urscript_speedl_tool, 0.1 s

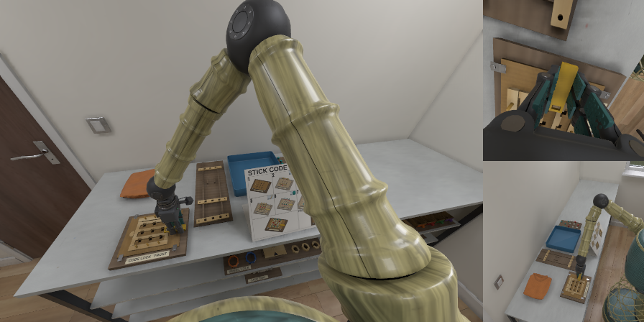R -266 613 372, -2 100 -1, 18 0 -98, 23. Base. Camera 1501, 0 60 80, 100 0 0

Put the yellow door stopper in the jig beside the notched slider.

speedl(in_tool([0.002, 0.001, 0.015, 0.00, 0.00, 0.00]), a=5)
rq_move(254)
set_base([0.000, 0.000, 0.00])
